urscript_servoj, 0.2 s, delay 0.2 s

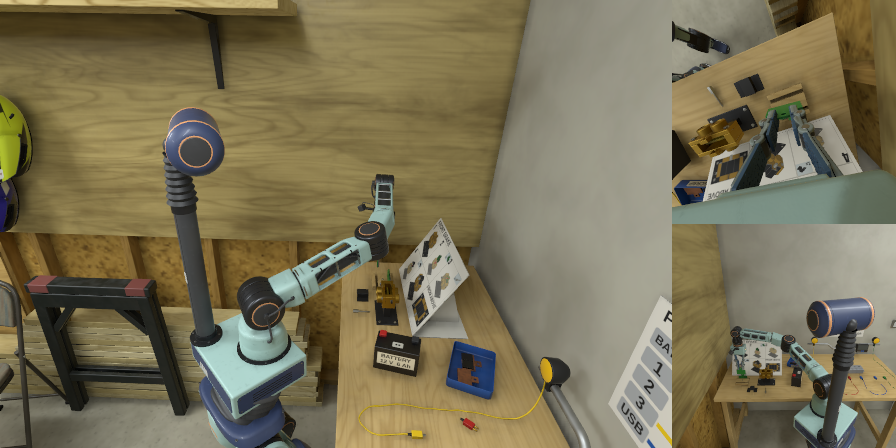R joints 15 75 90 58 103 -98 -89, 647 157 1021, 0 1 -100, 74 67 0, 21. Torso joints 377. Camera -343 -733 1781, 58 68 -44, 76 -64 2
servoj([0.2693, 1.3093, 1.5725, 1.0120, 1.8029, -1.7058, -1.5494])
rq_move(216)
set_torso([0.377])

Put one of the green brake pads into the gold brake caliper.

servoj([0.3872, 1.2377, 1.6035, 1.1296, 1.8697, -1.7351, -0.8816])
rq_move(255)
